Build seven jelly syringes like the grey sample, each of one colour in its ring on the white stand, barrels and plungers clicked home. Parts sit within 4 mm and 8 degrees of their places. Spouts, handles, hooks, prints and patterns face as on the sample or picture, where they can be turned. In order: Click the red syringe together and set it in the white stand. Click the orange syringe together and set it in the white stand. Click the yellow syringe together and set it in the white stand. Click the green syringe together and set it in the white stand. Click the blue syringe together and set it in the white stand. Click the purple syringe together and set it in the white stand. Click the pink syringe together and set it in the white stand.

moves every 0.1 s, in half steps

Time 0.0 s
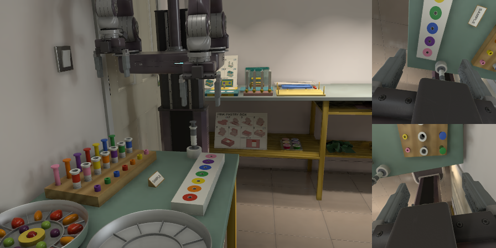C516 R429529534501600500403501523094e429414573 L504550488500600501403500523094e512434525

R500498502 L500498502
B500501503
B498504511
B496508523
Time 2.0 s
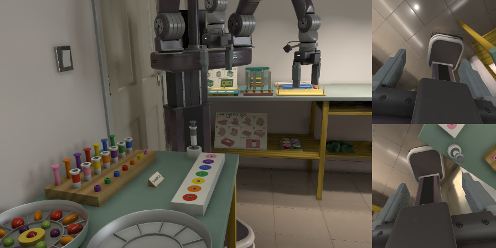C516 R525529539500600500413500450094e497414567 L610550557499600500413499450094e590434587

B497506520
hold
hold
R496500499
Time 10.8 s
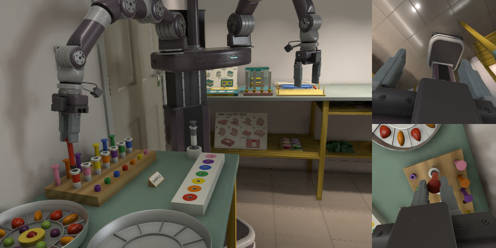C516 R411565458490598482412500548023e443470520 L612550559499600501414500448094e592434591

R505512503
R503530503
R502550502
R502570502
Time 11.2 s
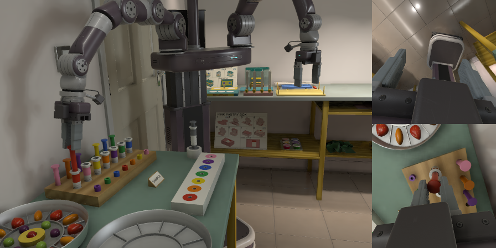C516 R412572458490598482412500548023e443476519 L612550559499600501414500448094e592434591

R500580502
R501570504
R502552508
R504538509
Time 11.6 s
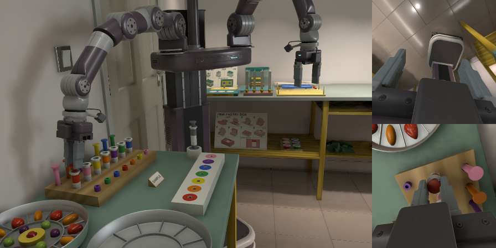C516 R412584458490598481412500548023e442487519 L612550559499600501414500448094e592434591

R507548515
R507550515
hold
hold
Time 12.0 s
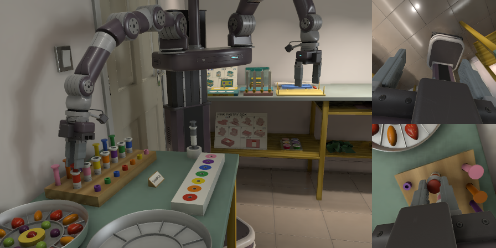C516 R412584458488597479412500548023e443488519 L613550561499600500414499448094e592434591

hold
R502518508
R501488506
R498460500
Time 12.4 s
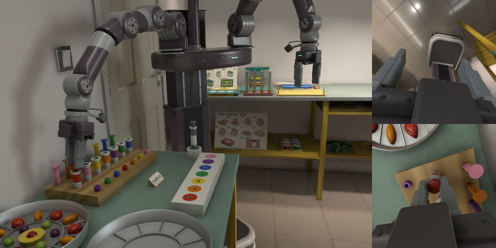C516 R412584458490598481412500548023e443486519 L612550559499600501414500448094e592434591

R502436500502498500500
R523438503500496500500
R547454508500492500500
R566468520500490500500
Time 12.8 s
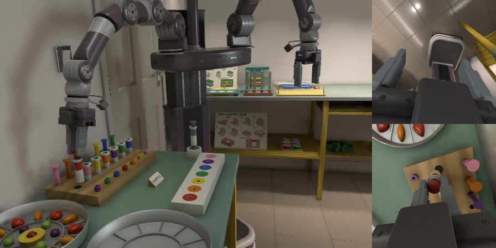C516 R416573458490598482411500545023e445475519 L612550560499600501414500448094e592434591

R574474537500488500500
R568478559500490498500
R560478577500494498500
R550480589
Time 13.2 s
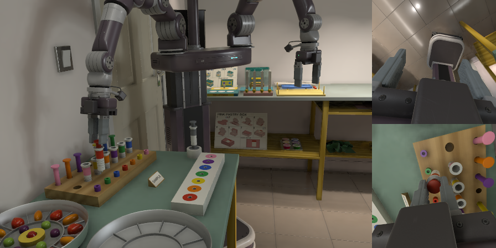C516 R430569469491598480408500539023e451459522 L612550559499600501414500448094e592434591

R542486591
R540498581502498498500
R539508565502496498500
R533514540502494500500
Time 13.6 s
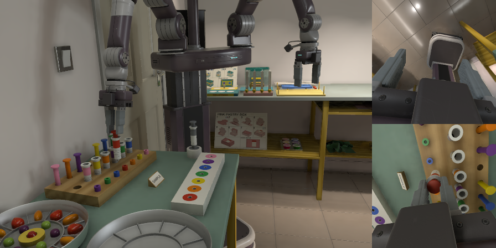C516 R438568485492598480407500538023e454451527 L612550559499600501414500448094e592434591

R524512517500496500500
R513506505500498500500
R505502503
hold
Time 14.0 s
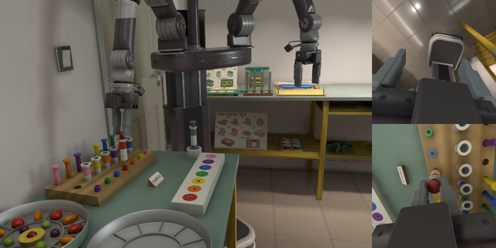C516 R441570487492598480407500536023e456451527 L612550559499600501414500448094e592434591

hold
R500508502
R500520502
R500524502
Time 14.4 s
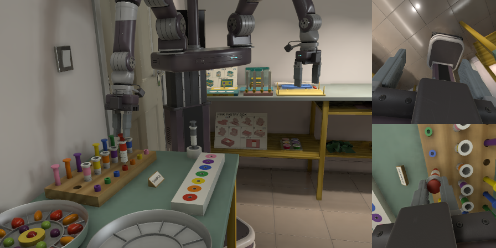C516 R441572487492598480407500536023e455453526 L612550559499600501414500448094e592434591

R501522504
R499522506
R500528508
R500534508
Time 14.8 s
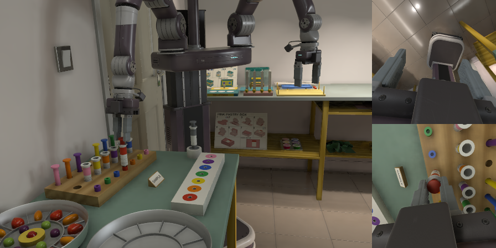C516 R441575487492597479407500536023e455456525 L612550560499600500414500448094e592434591

R499540506
R499540506
hold
hold
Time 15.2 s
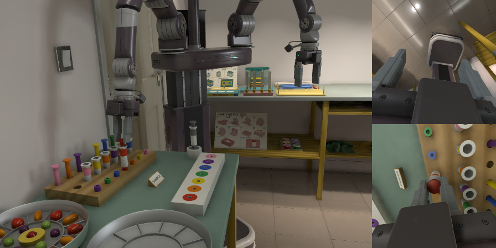C516 R441576487491597478407500536023e455457525 L612550560499600500414500448094e592434591

R502532508
hold
hold
R499510506
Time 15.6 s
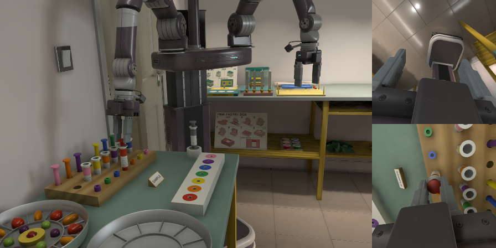C516 R441576487491597478407500536023e455457525 L612550560499600500414499448094e592434591

R499486506
R498462502
R502442500500498500500
R518448488500494500500
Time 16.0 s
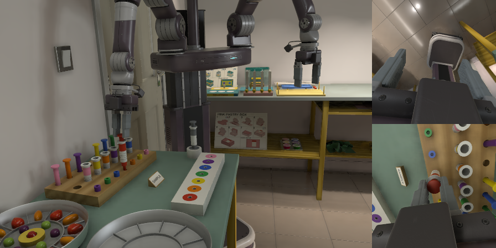C516 R441570487492598480407500536023e456451527 L612550559500600501414500448094e592434591

R536464470500488500500
R556478445500482500500
R569486432500478500500
R574492426500478500500
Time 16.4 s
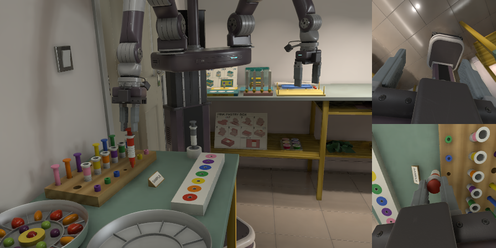C516 R452565477494598480403499525023e463450524 L612550559499600501414500448094e592434591

R576494426498478498500
R574494428498480498500
R574494428498480498500
R576496428498482500500
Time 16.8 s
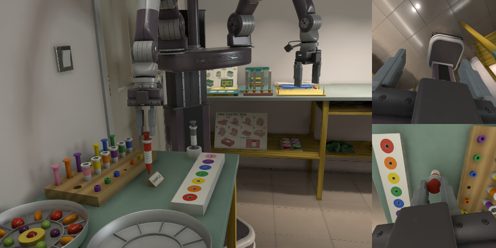C516 R467564462498598479401500510023e472455519 L612550559499600501414500448094e592433591

R576498426498482500500
R576500424500484500500
R574500426500484498500
R567502434498486498500
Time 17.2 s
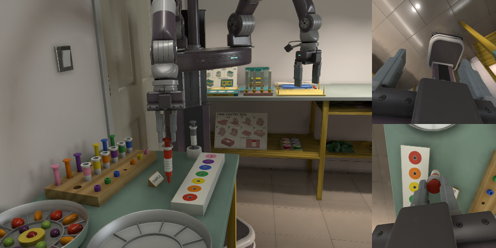C516 R483564446500598480400500498023e481465513 L612550559499600501414500448094e592433591

R557504444496488499500
R540506460
R525506476498496500500
R510504490
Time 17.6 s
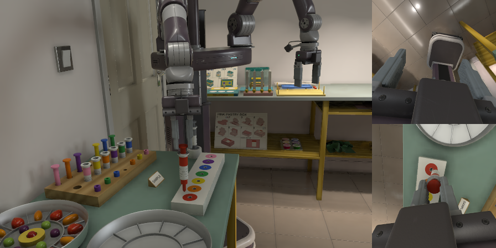C516 R493566437501598479400500492023e486476510 L612550559499600501414500448094e592433591

hold
R500498502
hold
hold
hold
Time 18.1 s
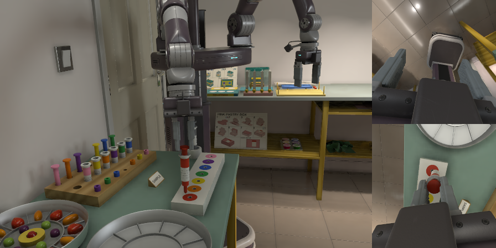C516 R493566436501598479400500492023e486477510 L612550559499600501414500448094e592433591

R511498506502498500500
R520498508502496500500
R516498507
hold
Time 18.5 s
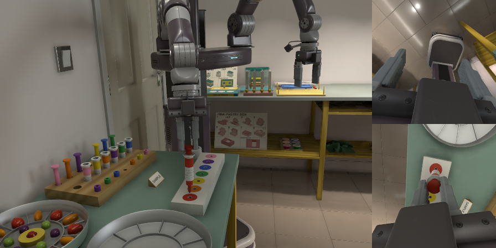C516 R496566437502598480400500490023e487477510 L612550559499600501414500448094e592433591

hold
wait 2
R500508502
R501520504
R501532504
